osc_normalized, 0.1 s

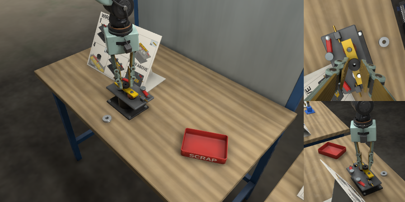R 860 -145 138, 0 0 -100, -88 47 0, 30. Camera 350 -854 802, 51 54 -67, 73 -69 0

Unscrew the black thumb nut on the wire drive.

[0.000, 0.000, 0.000, -0.002, 0.000, 0.239, 1.00]
